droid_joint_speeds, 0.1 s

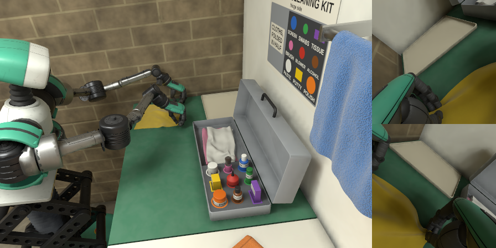R joints 95 -12 -91 53 -132 71 -103, 622 176 22, 1 7 -100, 100 -5 1, 0, tips 17 37 124, 22 51 125, 8 48 125, -13 47 121, -27 49 109. L joints 63 46 -34 70 62 -66 -8, 675 366 14, -1 -2 -100, -97 24 1, 3, tips 15 -32 123, 21 -48 124, 4 -52 125, -12 -47 122, -28 -49 110. Torso joints 167. Base. Camera 432 -885 707, 17 82 -55, 96 -27 -10

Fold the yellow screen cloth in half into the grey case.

[0.00, 0.00, 0.00, 0.00, 0.00, 0.00, 0.00, 1.00, 0.000, 0.000, 0.000, 0.000, 0.000, 0.000, 0.000, 0.000, 0.000, 0.000, 0.000, 0.000, 0.000, 0.000, 0.000, 0.00, 0.00, 0.00, 0.00, 0.00, 0.00, 0.00, 1.00, 0.011, -0.047, -0.030, -0.006, 0.029, -0.016, 0.000, 0.018, -0.011, 0.000, 0.000, 0.000, 0.000, 0.000, 0.000, 0.000, 0.000, 0.000, 0.00]
